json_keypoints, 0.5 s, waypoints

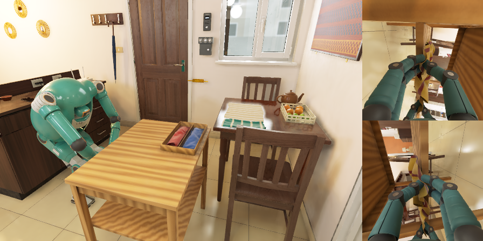R 506 -83 446, 99 -2 -17, -17 -1 -99, 0, tips 0 -5 147, 12 5 147, -12 4 148. L 507 81 447, 99 -2 -16, 16 -1 99, 0, tips 0 6 146, 12 -3 147, -12 -3 148. Base. Camera 1283 -1082 1356, -29 87 -39, 95 31 -1
{"right": {"points": [388.0, -81.4, 466.3, 507.9, -83.2, 455.9, 504.5, -83.4, 436.2], "thumb": [0.0, -4.9, 146.7], "index": [11.5, 5.0, 147.4], "middle": [-11.5, 4.3, 148.0]}, "left": {"points": [388.2, 82.7, 465.9, 508.3, 80.5, 457.0, 505.1, 80.6, 437.2], "thumb": [0.0, 5.7, 145.9], "index": [11.5, -3.1, 146.6], "middle": [-11.5, -3.2, 147.9]}, "base": [0.0, 0.0, 0.000]}

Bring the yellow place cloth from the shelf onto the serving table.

{"right": {"points": [314.8, -113.4, 585.1, 434.0, -116.3, 568.6, 429.6, -116.4, 549.1], "thumb": [0.0, 9.6, 139.5], "index": [11.5, -3.7, 143.6], "middle": [-11.5, -7.5, 142.2]}, "left": {"points": [314.2, 100.1, 582.8, 433.8, 97.9, 569.0, 429.8, 98.0, 549.4], "thumb": [0.0, -6.7, 140.2], "index": [11.5, 4.7, 143.2], "middle": [-11.5, 7.9, 143.0]}, "base": [0.0, 0.1, 0.000]}
